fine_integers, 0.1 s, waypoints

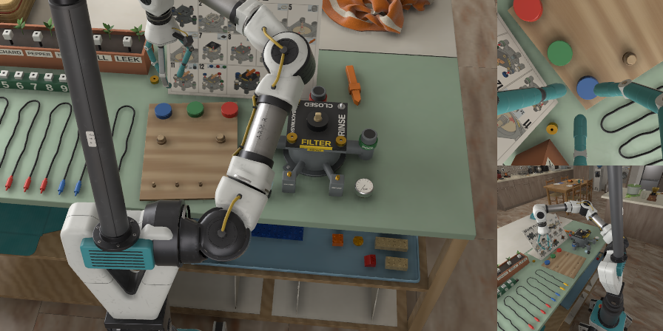R 612 -29 161, 0 0 -100, -45 89 0, 36, tips 0 -24 199, 21 12 200, -21 12 200. Base. Camera -538 -305 1411, 57 4 -82, 4 -100 -2
61168,-2900,16107,7294,-30512,-29,3590,0,-2431,19945,2116,1215,19985,-2099,1234,19986,0,0,0

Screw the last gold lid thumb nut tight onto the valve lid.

69120,3903,13881,12583,-28912,11,3594,0,-2461,19923,2099,1216,19982,-2087,1237,19991,33,-86,-1
